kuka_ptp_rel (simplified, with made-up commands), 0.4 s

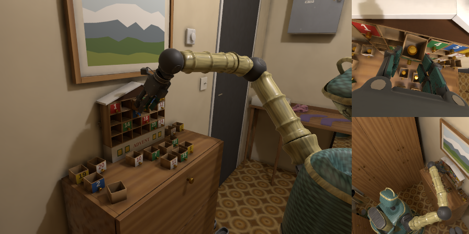R joints 143 31 66 99 -83 -87 82, 757 -124 235, 56 -24 -79, -39 -92 0, 49. Torso joints 386. Camera 367 634 468, 30 -90 -32, -94 -33 3

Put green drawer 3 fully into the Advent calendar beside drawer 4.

PTP_REL {A1 -1.20, A2 0.83, A3 1.51, A4 -2.63, A5 2.81, A6 -1.01, A7 -5.68}
GRIP(37.4)
